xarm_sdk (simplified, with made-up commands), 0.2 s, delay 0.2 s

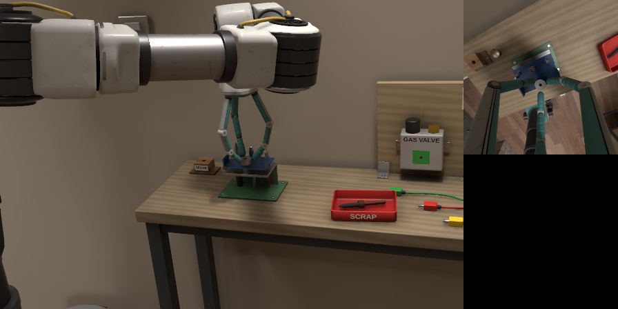R 583 -169 103, 0 0 -100, -66 -75 0, 30, tips 0 -21 199, 19 11 199, -18 11 199. Base. Camera -429 -867 597, 75 55 -37, 55 -83 -10
arm.set_servo_cartesian([583.3, -168.8, 102.5, -179.9, 0.2, -41.3])
arm.set_gripper_position(146)
arm.move_thumb(0.0, -21.3, 199.1)
arm.move_index(18.9, 10.7, 198.8)
arm.move_middle(-18.2, 10.6, 199.1)
base.move(0.0, 0.0, 0.0)

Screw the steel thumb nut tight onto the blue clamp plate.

arm.set_servo_cartesian([583.6, -168.4, 103.0, -179.7, 0.1, 17.4])
arm.move_thumb(0.0, -21.4, 199.0)
arm.move_index(18.2, 10.7, 198.7)
arm.move_middle(-18.5, 10.6, 199.2)
base.move(0.1, 0.0, 0.0)
